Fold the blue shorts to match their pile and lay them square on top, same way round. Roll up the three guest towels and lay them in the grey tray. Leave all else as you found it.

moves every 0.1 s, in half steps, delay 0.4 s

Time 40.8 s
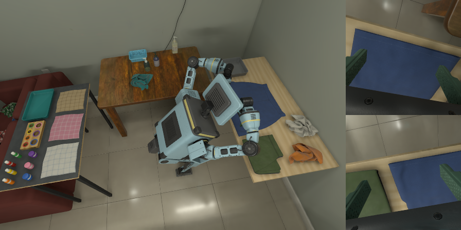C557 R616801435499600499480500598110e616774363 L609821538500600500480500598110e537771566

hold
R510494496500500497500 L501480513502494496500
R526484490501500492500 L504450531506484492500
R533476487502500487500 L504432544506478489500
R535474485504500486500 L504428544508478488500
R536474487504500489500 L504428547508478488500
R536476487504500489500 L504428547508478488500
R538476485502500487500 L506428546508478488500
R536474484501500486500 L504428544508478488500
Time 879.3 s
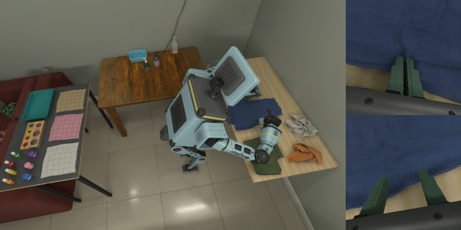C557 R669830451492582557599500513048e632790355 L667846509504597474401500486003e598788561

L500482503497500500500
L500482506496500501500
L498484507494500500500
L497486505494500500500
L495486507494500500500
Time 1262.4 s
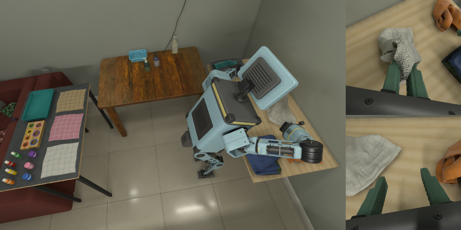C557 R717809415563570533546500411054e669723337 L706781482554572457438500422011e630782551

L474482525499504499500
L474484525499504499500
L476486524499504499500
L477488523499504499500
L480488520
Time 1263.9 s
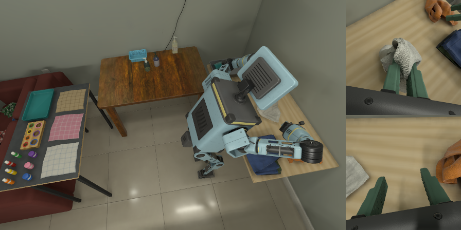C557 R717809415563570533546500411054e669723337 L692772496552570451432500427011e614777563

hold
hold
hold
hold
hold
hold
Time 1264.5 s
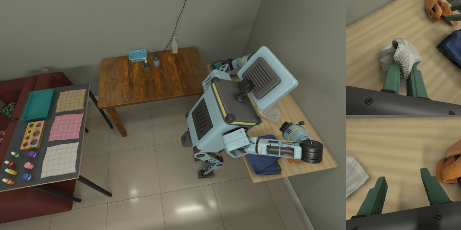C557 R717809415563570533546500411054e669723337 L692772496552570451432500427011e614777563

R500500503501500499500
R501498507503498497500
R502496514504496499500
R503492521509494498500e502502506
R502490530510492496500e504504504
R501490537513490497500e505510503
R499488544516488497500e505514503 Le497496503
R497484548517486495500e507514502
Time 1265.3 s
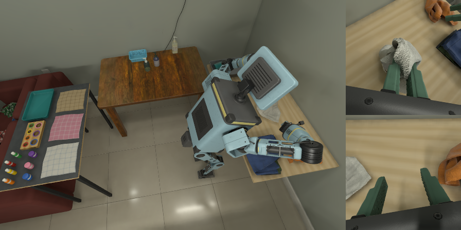C557 R717809417564569535547501412054e669724337 L692772496552570451432500427011e614777563

R495480552519484494500e508516503
R490484555520482496500e510520505
R488478559521480497500e508516503
R482480558520478498500e510524502
R479478558520476498500e510526502
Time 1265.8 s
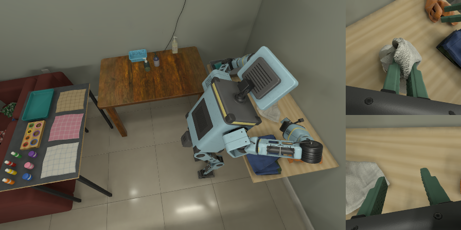C557 R717805428562561550556511418054e671726338 L692772496552570451432500427011e614777563

R474482555520474498500e510526502
R468482555517472498500e510524505
R466488552516470500500e511528504
R464492547511470501500e511532504 Le501504499
R463494540508472501500e508532501
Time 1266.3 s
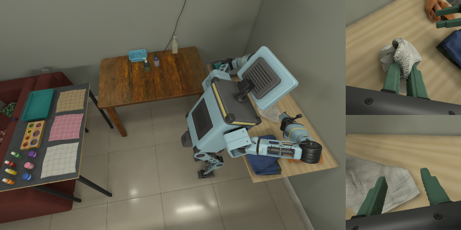C557 R713800444551548572571524434054e673732340 L692772496552570451432500427011e614777563

R464498535507472499500e508532503 L500498500
R464512529503474500500e510534505 Le497498503
R467512523499476499500e507530505
R473514518496478498500e505532503
R479526513493480498500e505534503
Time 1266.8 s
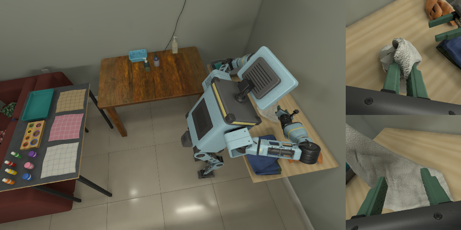C557 R702797458526537589587531461054e676741342 L692771496552570451432500427011e614777563

R487530509490484498500e505532503
R493532504488486495500e504532504
R500532500486490493500e503532503
R506536498485494495500e503532503
R514538495483498493500e503530503
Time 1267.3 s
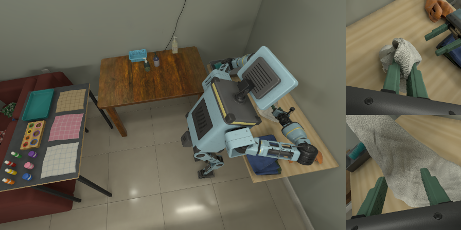C557 R695801463509539592593530479054e678748343 L692772496552570451432500427011e613776563

R520534493485502492500e501526504
R525532492486506491500e500524503
R530532489486508491500e500524503
R532530488485508492500e500524503
R535524488486510491500e500522503
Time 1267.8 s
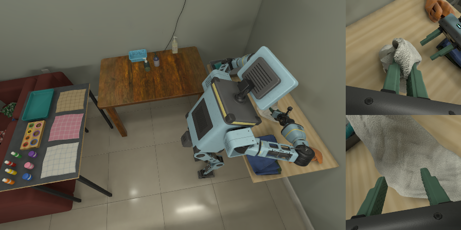C557 R696811463504551586596523483054e679757344 L692772496552570451432500427011e613777563

R535522488489510491500e500520503
R532520488491510492500e500518503
R532516488491512492500e499516501
R530512489493512493500
R525510492495510494500
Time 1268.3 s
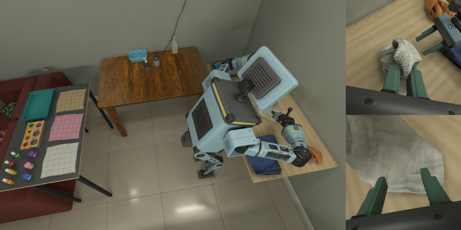C557 R704819461514561578596512474054e679763345 L692772496552570451432500427011e613776563

R519508491496508496500
R516504494496506496500
R512504495497504497500
R506502498
R501502499
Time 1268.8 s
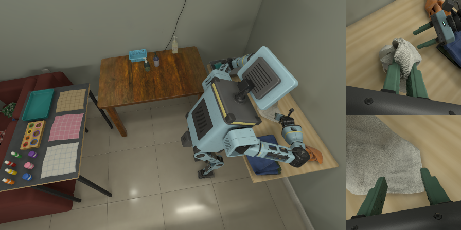C557 R712823458526565571593503464054e679767346 L692772496552570451432500427011e613776563

hold
hold
hold
hold
R499500501
hold
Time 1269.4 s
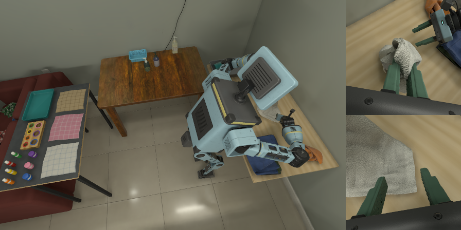C557 R715824457530566569592500461054e679768346 L692772496552570451432500427011e613776563

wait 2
R501508504501500499503
R502516511501500499505
R503520516
R506520516
R506524516
R505526517501500499505
R505528517
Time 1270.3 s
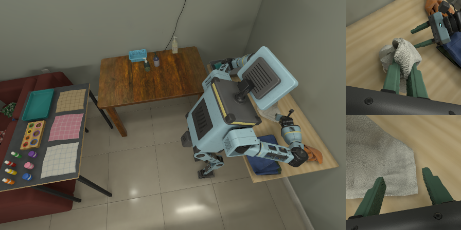C557 R715827459530565570592500461059e679771348 L692772496552570451432500427011e613776563

R505530517
R506530516
R505530514501502499500
R505530512
R504530510500500500503
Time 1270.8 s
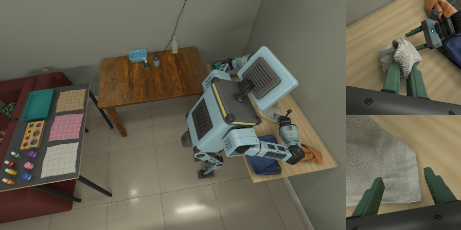C557 R716834463530565570592500461064e679775353 L692772496552570451432500427011e613776563

R504528510
R502528509
R501524507
R502520506e499504511
hold
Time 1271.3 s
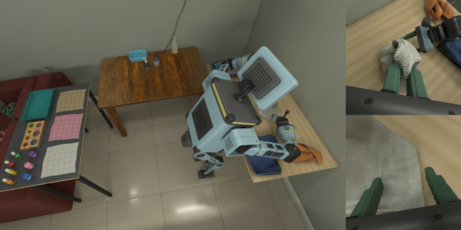C557 R718842467531564570592500460067e678781358 L692772496552570451432500427011e613776563

hold
hold
hold
R500502500
R500504500
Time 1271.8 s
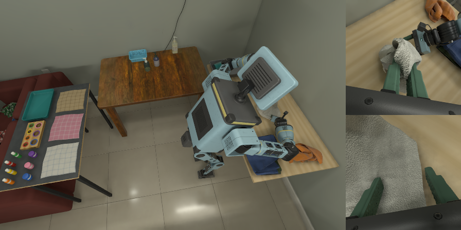C557 R718847468531564570592500460067e677784361 L692772496552570451432500427011e613777563

R500506500
R500506500
R500508500
R500508500
R500508500500500500494
hold
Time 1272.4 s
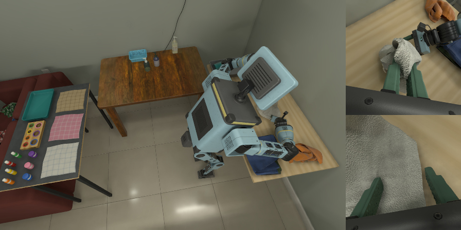C557 R718847468531564570592500460067e677784361 L692772496552570451432500427011e613776563

hold
hold
R501508499497502500494
hold
hold
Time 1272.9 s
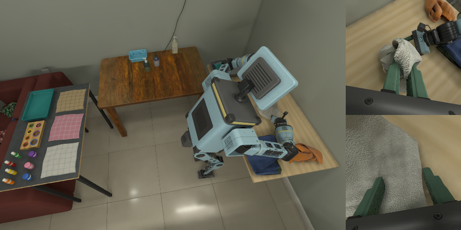C557 R718848469530563571592500461061e677784361 L691772496552570451432500427011e613776563

hold
R503508497497500500495
hold
R503508497499500499494
hold
hold
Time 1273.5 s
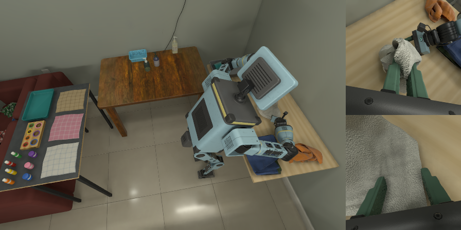C557 R718848469531563571592500460055e677785361 L691772496552570451432500427011e613776563

hold
R502508496497500500494
hold
R503508497497502500495
hold
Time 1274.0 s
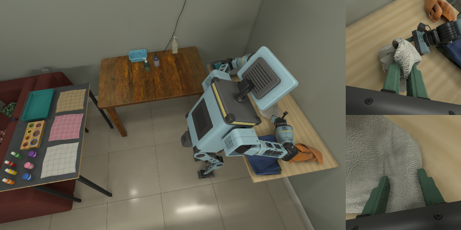C557 R718848469530563571592500461045e677785361 L691772496552570451432500427011e613776563

R500508497497500500494
hold
R503510497497500500494
hold
R503508497497502500494
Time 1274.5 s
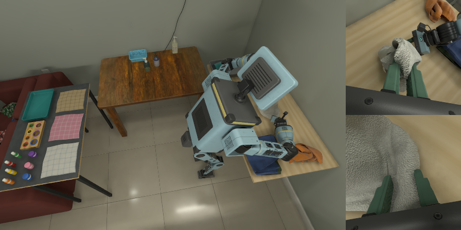C557 R718848469530563571592500460029e677785361 L691772496552570451432500427011e613776563

hold
R500508497497500500491
R500508497497500500491
R500508497499500501494
R500510497499500501494
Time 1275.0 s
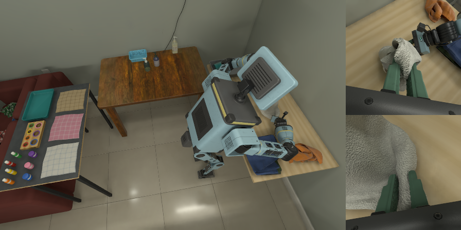C557 R718848469531564571592500460018e677784361 L691772496552570451432500427011e613776563

R500510497499502499494
R499508499497502500495
R499508499499500501500
hold
hold
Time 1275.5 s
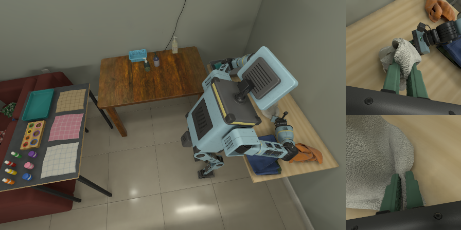C557 R718848468531563571592500460006e677784361 L692772496552570451432500427011e614776563

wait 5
R500500500 L498500504
R499490501497500503500 L497500505
R499480501 L495502507
R499474501 L493502507
R501472501 L491502508
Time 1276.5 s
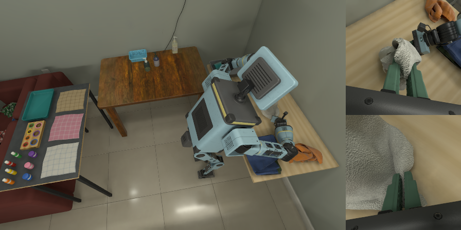C557 R718848468531563571592500460006e677785361 L691772496552570451432500427011e613776563

R501470501 L491504511
R503468500499500501500 L491506514499502499500
R503466500 L489506515
R501466501e507470499 L488506516
R501466501500498500500 L487506519
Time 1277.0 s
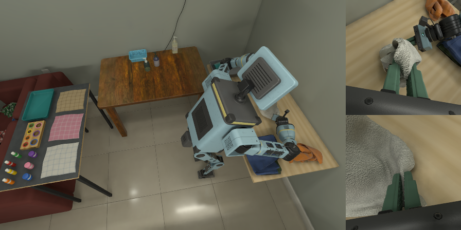C557 R718842469530564570592500460005e678782360 L690772498552570451432500427011e611776564

R503462500 L486510523500502500500
R503464500500498500500 L484512525
R501476501 L489508515500502500500
hold
hold
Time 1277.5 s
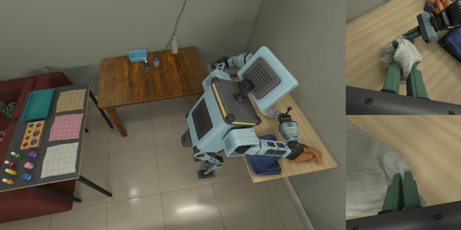C557 R719832469530565570592500461005e680774360 L686774502552569450431500428011e604776567

hold
hold
hold
hold
hold
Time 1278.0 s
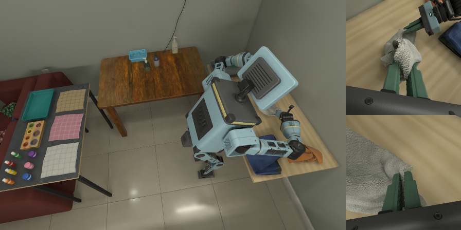C557 R719828469529565570592500461005e680771359 L685775505552569449430500429011e599775569

hold
hold
R503478497501500499500 L491508514
R506458498503498497500 L483516529501502501500
R504452499503498497500 L478518535
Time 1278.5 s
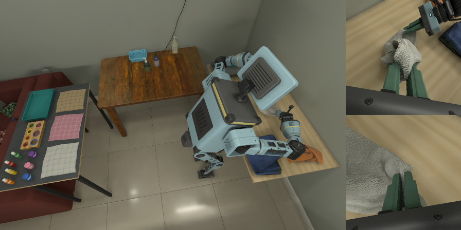C557 R719828469529565570592500461005e680771359 L685775505552569449430500429011e599775569

R506456500501498499500 L478520535500502500500
R507458499 L478520535
R504460499500498500500e503470497 L476518537500502500500
R503462500e502472496 L476516537500504500500
R503464500501498499500e500478497 L477516534
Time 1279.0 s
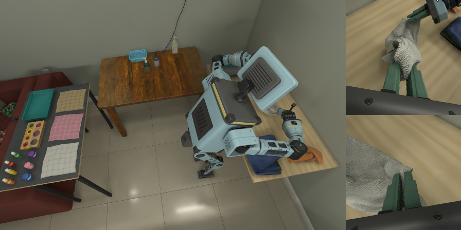C557 R720820469529563572593500462005e680768357 L681779511551570449429500429011e592773570

R504466499 L478516533500502500500
R504468499500498500500 L480514531501502501500
R503470500500498500500 L480514531501504501500
R503468500501498499500 L480512531
R501472499 L480510531
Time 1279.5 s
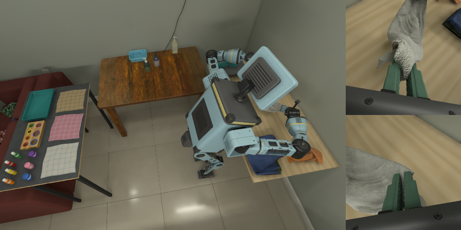C557 R721809469529563573593499464005e681761356 L675783521550569448428500431011e577762573

R503476497500498500500 L480510528500502500500
R504476499500498500500 L481510527
R504476499 L481510527500502500500
R501478499501498499500 L481508524
R501482499 L483508523500502500500
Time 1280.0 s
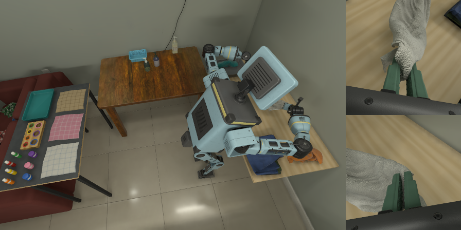C557 R722801468528562573594499465005e681757356 L669787529548570447426500432011e567746572

R501484499 L484508522
R503484500 L484508522500502500500
R501486499501498501500 L486506520500502500500
R501488499 L488504516500502500500
R501492499 L494504508
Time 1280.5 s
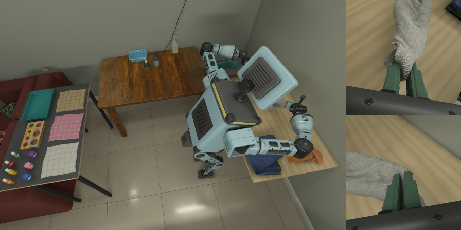C557 R723795468527562574594499466005e681755355 L664789536547570446425500434011e562740570

L498502504
hold
hold
hold
hold
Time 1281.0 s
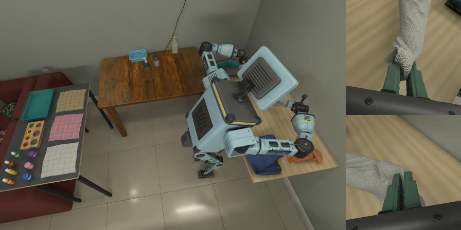C557 R723792468526561575594500467005e681754355 L661791540547570446424500435011e560739569

hold
R500488500499500499500e497500500 L500488500e497492500
R500466500500500497500e493500501 L499470499500500497500e494478500
R500446500500500497500e487492503 L499452499e493466501
R499440499500500497500e484486506 L499444499500500497500e494466502
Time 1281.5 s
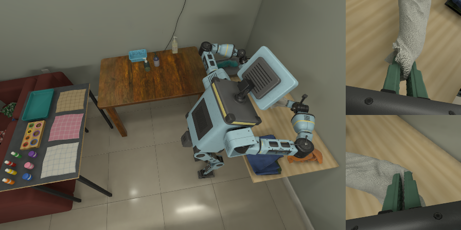C557 R723792468526561575594500467005e681754355 L661791540547570446424500435011e560739569

R499446499e481482509 L500446500e496470504
R500458497e478480511 L499456501e497476505
R500466500e475478514 L500464500e500484506
R501480501e471484518 L501476501501500501500e502494506
R503506500498500504500e473500518 L501498501501500504500e507508507
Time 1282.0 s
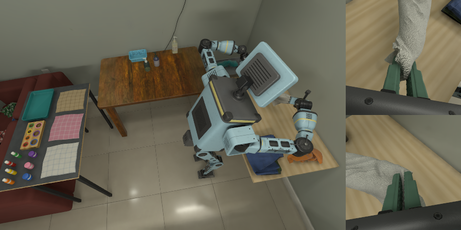C557 R723778468528560575594498467005e677751356 L661778540548569446424502435011e558731569

R501518499e487510512 L501510501e507510505
L503510500500500503500e504506502
R500498500
hold
R499496501500500500500 L497498500
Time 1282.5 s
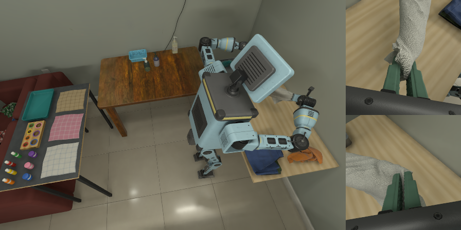C557 R723774468526561574594499467005e671747360 L661773540547570446424501435011e558729570

hold
hold
hold
hold
hold
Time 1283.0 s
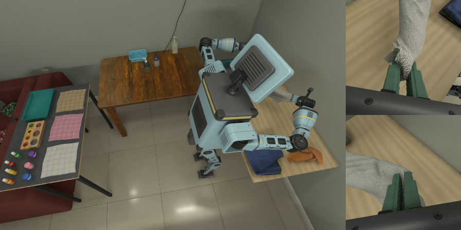C557 R723775468526561574594500467005e671749360 L661774540547570446424500435011e559730571

hold
L500498500
hold
hold
hold
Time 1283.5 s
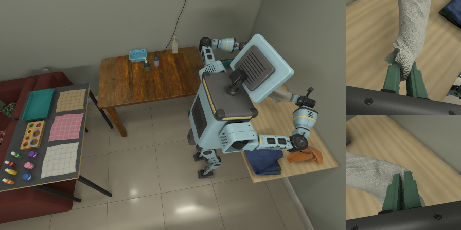C557 R723775468526561574594500467005e671749360 L661773540547570446424500435011e559730571

hold
hold
hold
hold
hold
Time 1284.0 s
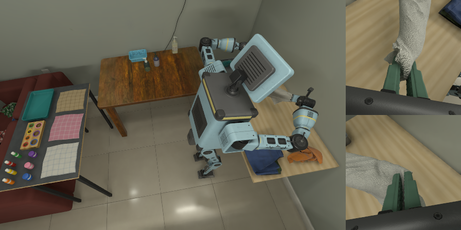C557 R723775468526561574594500467005e671749360 L661773540547570446424500435011e559730571

hold
hold
hold
hold
hold
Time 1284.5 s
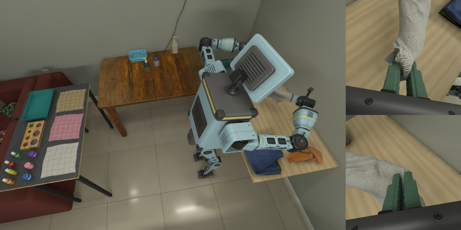C557 R723775468526561574594500467005e671749360 L661773540547570446424500435011e559730571

hold
B500501500
B499504500
R500500500 B498508500
B497513500
B497518500
B496523500
B495526499
B494529499
B493532500
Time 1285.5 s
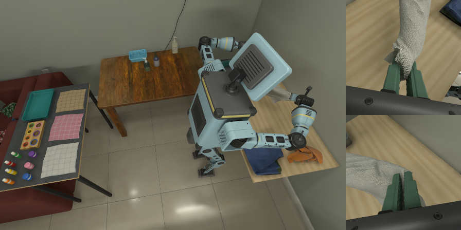C557 R722775472526561574594500467005e669749363 L660773544547570446424500435011e557730574

B493534500
B493536500
B493536499
B493536499
B493536500
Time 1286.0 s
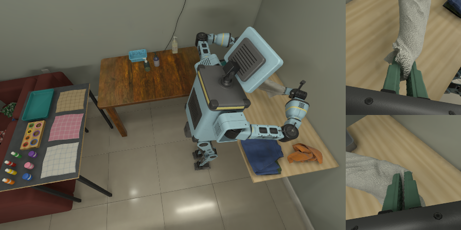C557 R716775487526561574594500467005e664749377 L654773559547570446424500435011e552730588

B493535500
B493533500
B494530499
B494527499
B495523500
